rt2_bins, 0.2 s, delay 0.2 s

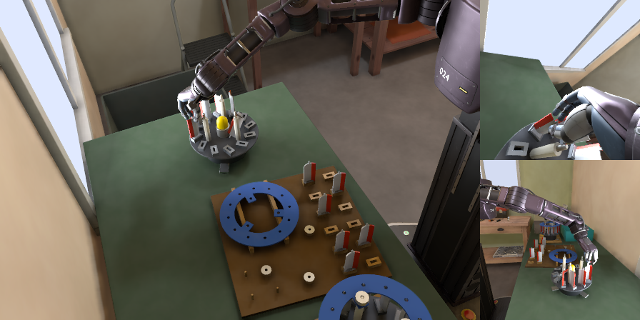R 646 -363 1014, 2 -1 -100, 48 -88 2, 14, tips 13 26 105, 21 53 105, 6 53 105, -9 35 51, -18 34 46. Base. Camera 781 607 1853, -17 -66 -73, -94 34 -9

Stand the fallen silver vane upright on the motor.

0 128 128 124 128 128 128 210 128 129 127 128 128 128 128 128 128 128 128 128 128 128 129 128 128 128
